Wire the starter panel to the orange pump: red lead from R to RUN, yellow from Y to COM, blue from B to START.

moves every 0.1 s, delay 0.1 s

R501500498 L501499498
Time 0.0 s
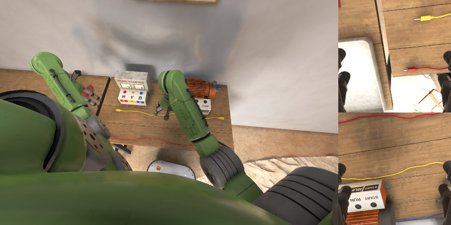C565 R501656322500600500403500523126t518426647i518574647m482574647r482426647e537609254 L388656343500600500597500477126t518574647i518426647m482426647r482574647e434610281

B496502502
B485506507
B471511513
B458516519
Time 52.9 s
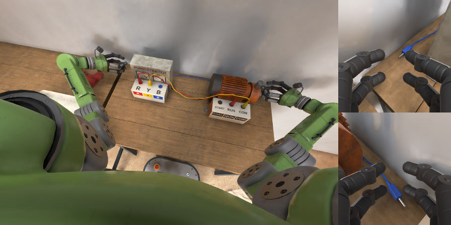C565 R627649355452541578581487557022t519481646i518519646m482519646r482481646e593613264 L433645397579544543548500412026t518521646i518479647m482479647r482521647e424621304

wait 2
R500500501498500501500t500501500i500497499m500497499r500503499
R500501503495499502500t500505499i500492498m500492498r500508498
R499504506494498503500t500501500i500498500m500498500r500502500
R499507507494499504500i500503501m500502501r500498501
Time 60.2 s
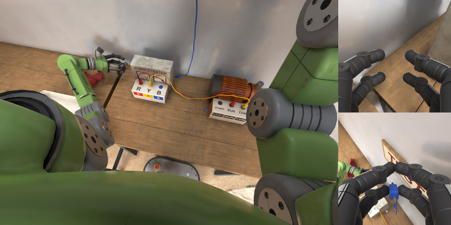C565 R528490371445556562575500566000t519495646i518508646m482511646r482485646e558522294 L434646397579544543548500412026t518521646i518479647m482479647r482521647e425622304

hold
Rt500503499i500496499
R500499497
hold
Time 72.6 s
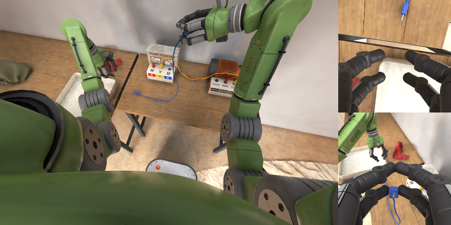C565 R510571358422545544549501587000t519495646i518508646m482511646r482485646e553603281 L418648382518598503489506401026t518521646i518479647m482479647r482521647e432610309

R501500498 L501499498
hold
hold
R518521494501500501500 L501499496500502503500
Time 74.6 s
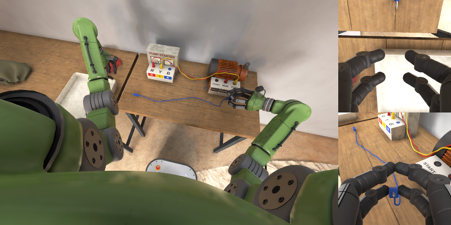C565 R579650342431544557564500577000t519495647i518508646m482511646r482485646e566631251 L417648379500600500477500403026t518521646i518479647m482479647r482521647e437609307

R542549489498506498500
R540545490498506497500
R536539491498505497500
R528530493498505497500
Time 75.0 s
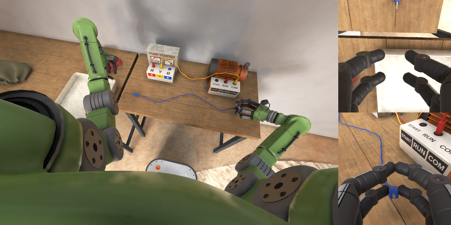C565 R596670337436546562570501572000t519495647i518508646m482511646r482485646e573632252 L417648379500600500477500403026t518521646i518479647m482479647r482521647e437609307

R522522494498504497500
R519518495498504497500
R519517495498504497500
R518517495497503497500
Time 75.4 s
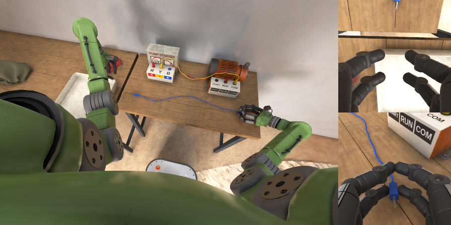C565 R606680335441550564573500568000t519495647i518508646m482511646r482485646e579631253 L417648379500600500477500403026t518521646i518479647m482479647r482521647e437609307

R517515495497503498500
R511509496
hold
hold
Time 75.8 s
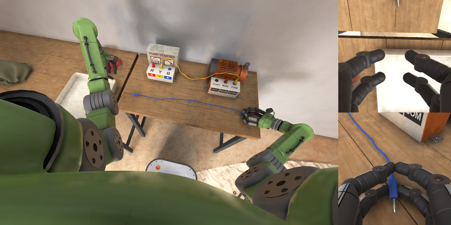C565 R612684334444552564576500566000t519495647i518508646m482511646r482485646e584630254 L417648379500600500477500403026t518521646i518479647m482479647r482521647e437609307

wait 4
L500500499
hold
hold
hold
R500500499500500500500
hold
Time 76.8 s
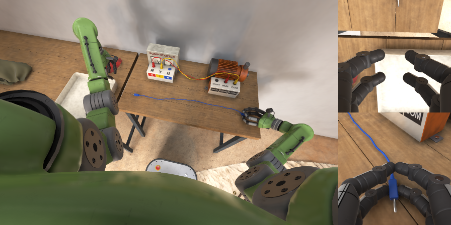C565 R612684334444553564576500565000t519495647i518508646m482511646r482485646e584630254 L417649379500600500477500403026t518521646i518479647m482479647r482521647e437609307

hold
Ri500497499
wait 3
Rt500502498i500497498
hold
Rt500500499i500498499m500498499r500503499
Rt500493500i500505500m500503500r500499500
Rt500486501i500512501m500508501r500496501
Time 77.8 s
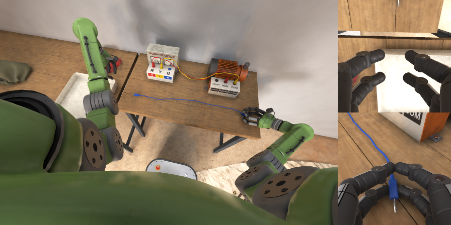C565 R612684334444553564576500565000t519494646i518508646m482511646r482485646e584630254 L417649379500600500477500403026t518521646i518479647m482479647r482521647e437609307

R500500499t500486501i500513501m500509501r500494501
Rm500509501r500494501
Rm500508500r500494500
Rm500506500r500495500
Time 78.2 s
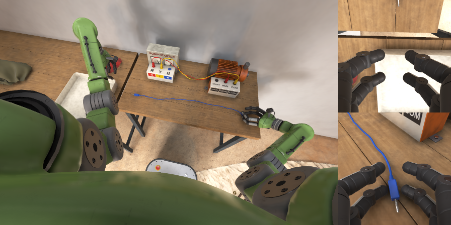C565 R613684334444553564576500565024t519479647i518520647m482518646r482481646e584630254 L417649379500600500477500403026t518521646i518479647m482479647r482521647e437609307

Rm500505501
Rr500497501
hold
R499500499r500499501
Rm500502501
R498498499499500499500m500501501 L508504497
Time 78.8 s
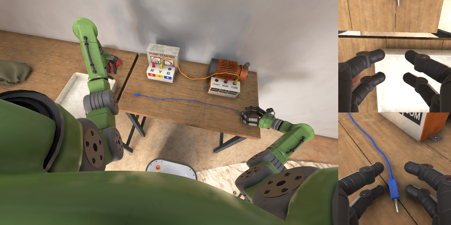C565 R613684334444553564576500565027t519479647i518521647m482523646r482477647e584630254 L417649379500600500477500403026t518521646i518479647m482479647r482521647e437609307

R497494498498499497500r500501500 L520510493500499500500
R498488499497499495500m500499500e499500503 L532517489500498500500e517509489
R499484499496498495500m500498500r500502500 L541522487500497500500
R499482499494498494500m500497500 L544525487500496500500
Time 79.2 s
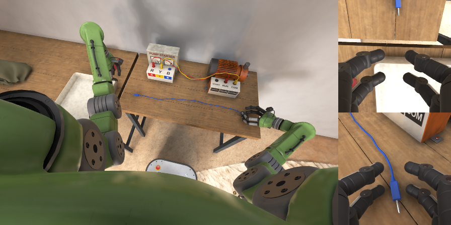C565 R612682334446557562575499566027t519479647i518521647m482524647r482477647e582630253 L424652377500600500478500402026t518521646i518479647m482479647r482521647e440611304

R498483500493497492500r500501500 L543527487500496499500
R497485502491496489500 L535524489500497499500
R495489502487495485500 L523519493500498500500
R494493503485494482500 L515515495500498500500
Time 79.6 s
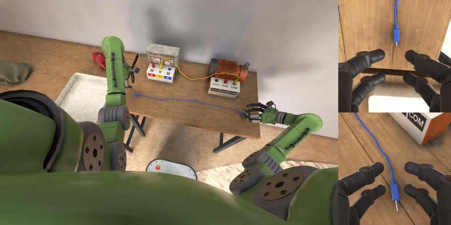C565 R611676334451569553572498569027t519479647i518521647m482521647r482479647e579629255 L441663373500600500483500401026t518521646i518479647m482479647r482521647e448618297

R493495503484494482500 L510513496500498499500
R492496504484494482500 L509513496500498499500
R493497503484494482500 L509513496501498500500
R493498503484493482500 L509513497501498500500
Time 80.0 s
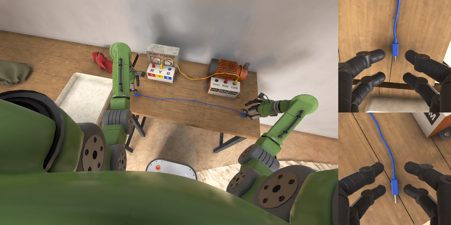C565 R610674335468589532565497576027t519479647i518521647m482521647r482479647e575627260 L446669371500600499486499401026t518521646i518479647m482479647r482521647e450620294

R493497504484493482500 L508513497
R492497503485494483500 L507512497500499499500
R493498503487495485500 L506511497500498500500
R495499501491497489500 L504508497
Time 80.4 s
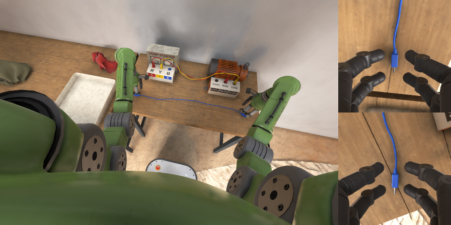C565 R607674336490599508557499582027t519479647i518521647m482521647r482479647e571625267 L450674371500600500488500401026t518521646i518479647m482479647r482521647e451623293

L502503498
hold
hold
hold
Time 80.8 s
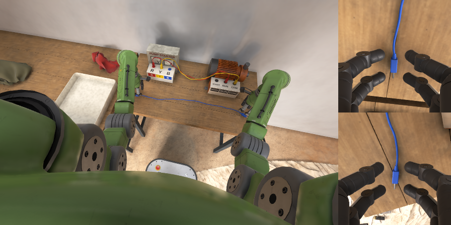C565 R607674337500600500555500583027t519479647i518521647m482521647r482479647e569624269 L451677370500600500490500401026t518521646i518479647m482479647r482521647e451623292

hold
hold
R498499500 L499500499
hold
L499500499
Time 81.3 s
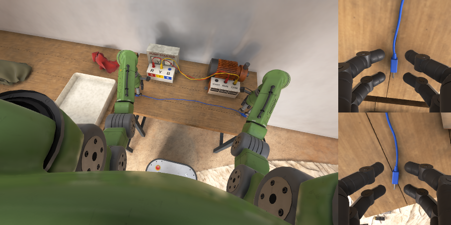C565 R606673337500600500555500583027t519479647i518521647m482521647r482479647e569624269 L451677370500600500490500401026t518521646i518479647m482479647r482521647e451623292

R499500499
hold
R500501499 L500501498
R502510498500503499500 L500507498500501500500
R504521497500507499500 L500513499500503500500
R504526497500507500500 L500518499
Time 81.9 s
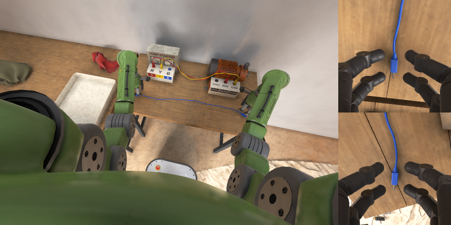C565 R607675337500600500556500583027t519479647i518521647m482521647r482479647e569625269 L451678370500600500489500401026t518521646i518479647m482479647r482521647e451624292

R503524498500505500500 L500518499500502500500
R501521498 L501519498
R500518499 L500517498
R499511498 L500511498
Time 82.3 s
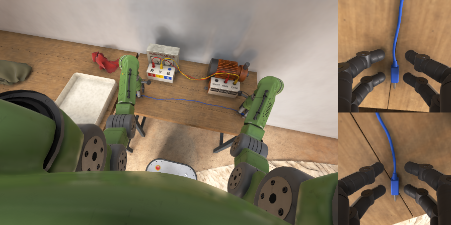C565 R608685337500600499563501578027t519479647i518521647m482521647r482479647e569627269 L451685370500600499486499401026t518521646i518479647m482479647r482521647e451626292

hold
Rm500501500 L500502498
R499502498t500502500i500498500m500497500r500503500 Lt500498500i500502500m500502500r500498500
Rt500505500i500495500m500494500r500506500 Lt500495500i500504500m500505500r500495500
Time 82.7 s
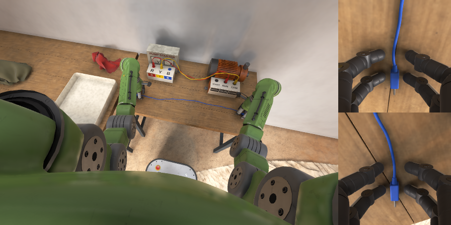C565 R608688337500600500563500578027t519479647i518521647m482521647r482479647e569627269 L451688371500600500486500401026t518521646i518479646m482479647r482521647e452626292

Rt500505500i500495500
Rt500505500i500495500m500494500r500506500 Lt500495500i500505500m500505500r500495500
Rt500505500i500495500m500494500r500506500 Lt500496500i500504500m500505500r500495500
Rt500505500i500495500m500494500r500506500 Lt500495500i500504500m500505500r500495500
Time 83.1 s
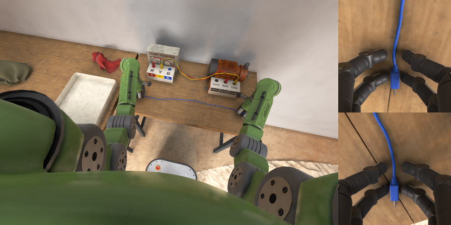C565 R608688337501600500563500578016t519484647i518516647m482516647r482484647e569627269 L451688371500600500486500401017t518516646i518483646m482484647r482516647e452626292

Rt500505500i500495500m500494500r500506500 Lt500496500i500504500m500505500r500495500
Rt500505500i500495500m500499499r500501499 Lt500495500i500504500m500502500r500498500
Rt500505500i500495500m500499499 L500502498500500499500t500496500i500505500m500500499r500500499
Rt500505500i500494500 Lt500495500i500505500m500500499r500500499
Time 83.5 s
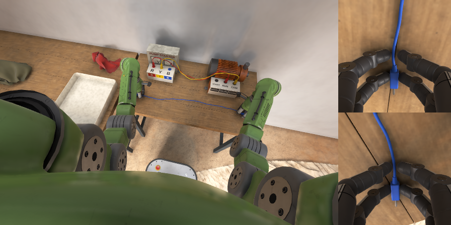C565 R608687337501600500563500578004t519491647i518510647m482514648r482487648e569627269 L451688371499600500486500401006t518510646i518487646m482486647r482513647e452626292

Rt500505500i500494500 Lt500495500i500505500
Rt500506500i500494500 Lt500495500i500505500
R498503498500500500500t500507499i500492499 Lt500495500i500506500m500499500r500501500
Rt500514493i500481490m500483493r500517493 Lt500494499i500507499
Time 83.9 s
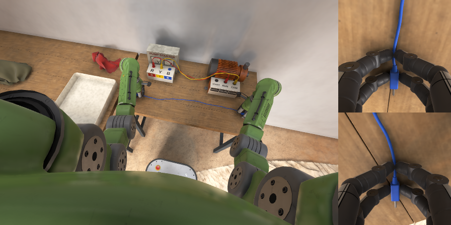C565 R608687337500600500563500578000t519493648i518508648m482514647r482487647e569627269 L451688371500600500486500401000t518506647i518490647m482486646r482514646e451627292

Rt500527484i500464476m500465481r500534481 Lt500493497i500509496m500506498r500494498
Rt500536473i500452459m500454465r500545466 Lt500480488i500528484m500525488r500474488
Rt500534475i500454462m500455466r500544467 Lt500469479i500542469m500539475r500461475
Rt500532476 Lt500466475i500547462m500543469r500457469
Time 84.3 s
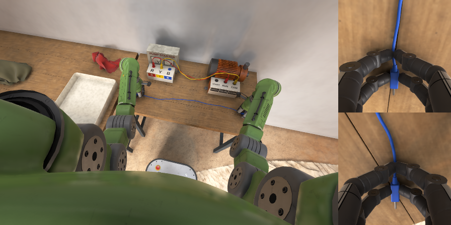C565 R608688337500600500563499578000t519497647i518505647m482511646r482489646e569627269 L451688371501600500486500401000t518505648i518491648m482488645r482512646e451626292

Rm500456467
Li500546463
hold
hold
R497488498503501501500 L502488498501498497500e499502502
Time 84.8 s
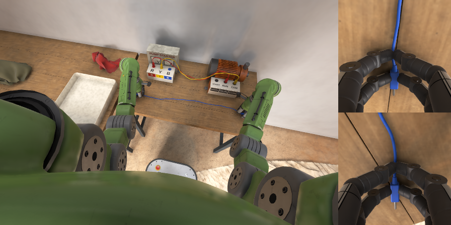C565 R608688337500600500563499578000t519497646i518506647m482511646r482489646e569627269 L451688371501600500486500401000t518504647i518491647m482489645r482511645e451627292

R494474499507502502500e500501500 L504474498504496494500e498499499
R490463506513504504500e498500492 L510463504507493489500e499498500
R485461513518506506500e500499497 L517462509509490484500e496492502
R481466520520506508500 L523466517510489482500
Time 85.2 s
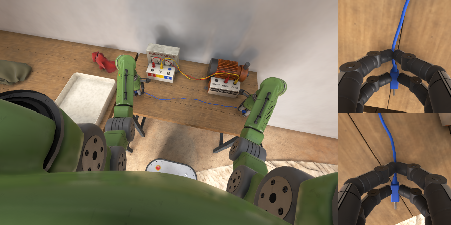C565 R606679338498599510565494576000t519497646i518506647m482511646r482489646e567628265 L454679371509599506492506401000t518504647i518492647m482489645r482511645e450627289

R479472525520506508500 L526473522510488481500
R478477527520506508500 L528478525510488481500
R478477529520507509500 L528478525510488481500
R479479526520507509500 L527479523511489481500
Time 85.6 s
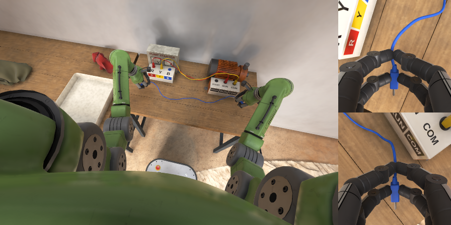C565 R598667350490592538573480566000t519497646i518506647m482511646r482489646e565631261 L465667381532592523513520403000t518504647i518492647m482489645r482511645e449626290

R480481524521507509500 L526481521511488480500
R481484522521507509500 L524484519511488480500
R481487522520507510500 L523487519511488480500
R482490521520507510500 L522490517511488481500
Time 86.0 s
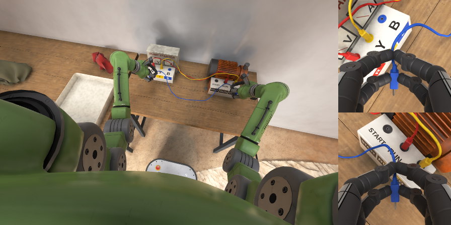C565 R589658361485575564582473551000t519497646i518506647m482511646r482489646e562634256 L476659391550576542535526410000t518504647i518492647m482489645r482511645e450627288

R483492519520507510500 L521493515511488481500
R485495516520507511500 L520495513511488481500
R486497514520508511500 L518497512510488480500
R486500512519508511500 L516499510510488480500
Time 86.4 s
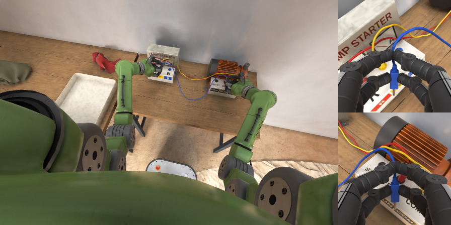C565 R582653371483552584590474535000t519497646i518506647m482511646r482489646e557637250 L486654398559554560557526422000t518504647i518492647m482489645r482511645e451631282

R486501512519508512500 L516501509511488481500
R487503511519508512500 L515502509511488481500
R488503511519508512500 L515503509510488481500
R488503512519508512500 L515504509510487481500
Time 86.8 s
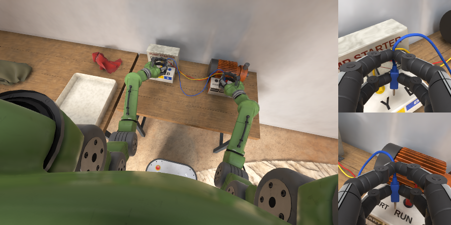C565 R577652377487525596597483518000t519497646i518506647m482511646r482489646e553640245 L493653403559527576575517436000t518504647i518492647m482489645r482511645e453636277

R490504512518508512500 L514505509510488481500
R494507510514507510500 L510507508508490484500
R498508508510506507500 L505508506505492489500
R500504504506503504500 L502505503503495494500
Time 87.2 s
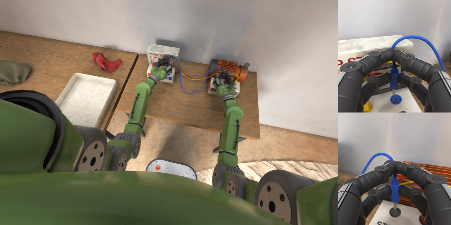C565 R573654382495500600600496505000t519497646i518506647m482511646r482489646e552642246 L498655408550503587587503450000t518503646i518493647m482489645r482511645e455639277

hold
R500498498
hold
hold
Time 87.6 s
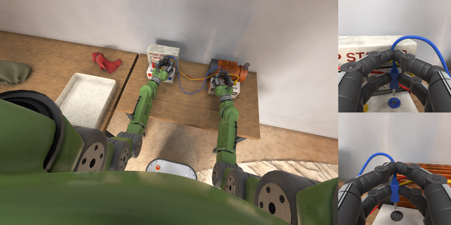C565 R573655383498495600600499502000t519497646i518506647m482511646r482489646e552642247 L498656409546498589589499454000t518503646i518493647m482489645r482511645e456640278

hold
hold
hold
R500498499 L500498498
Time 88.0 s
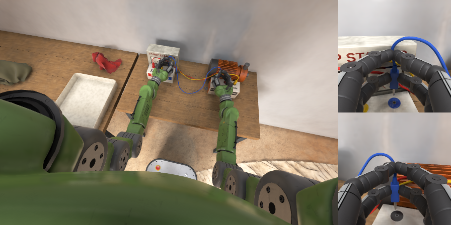C565 R573655383498495600600499502000t519497646i518506647m482511646r482489646e552642247 L499656409546498589589499454000t518503646i518493647m482489645r482511645e456640278

hold
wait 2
R500500499 L500500499
R501502500500501500500 L500502499
R501504501 L500504499
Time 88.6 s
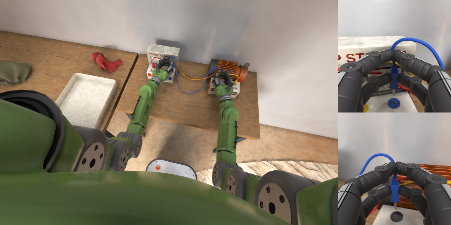C565 R573655384498495600600499502000t519497646i518506647m482511646r482489646e552642247 L499656409546498589589499454000t518503646i518493647m482489645r482511645e456640278

R500505500 L500505499e501502507
R500505499 L500505499
R500505498 L500505499
R500504498 L500504498
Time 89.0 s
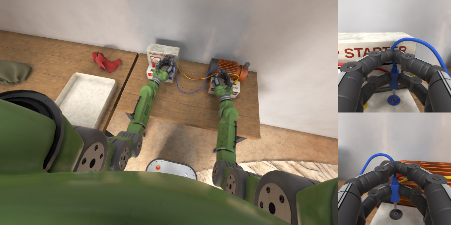C565 R573656384499495600600499501000t519497646i518506647m482511646r482489646e552642248 L499657409546498589589499454000t518503646i518493647m482489645r482511645e456640278

R500505498 L499504498
R500505499 L499504498
R500505499 L499505499
R500505499 L500506499
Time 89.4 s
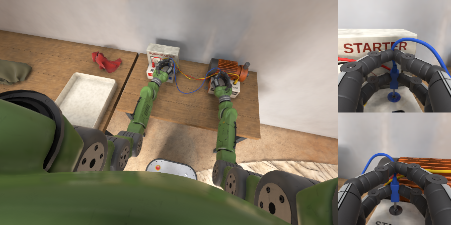C565 R573658384499495600600499501000t519497646i518506647m482511646r482489646e553642249 L499659409546498589589499454000t518503646i518493647m482489645r482511645e456640279

R500505499 L500504499
R500505498 L499504499
R500506498 L499505499
R500508498 L499507499
